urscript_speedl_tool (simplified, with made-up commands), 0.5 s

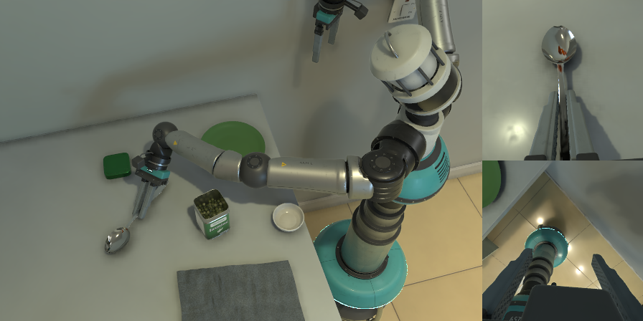R 224 904 1030, 0 100 0, 57 0 82, 80. L -286 1140 644, -35 69 -64, -87 0 49, 10. Camera 1160, -1 81 58, 100 1 0

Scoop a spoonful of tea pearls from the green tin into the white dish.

right: speedl(in_tool([0.000, 0.000, 0.000, 0.00, 0.00, 0.00]), a=5)
right: rq_move(0)
left: speedl(in_tool([0.075, -0.035, -0.135, 0.05, -0.20, -0.04]), a=5)
left: rq_move(254)
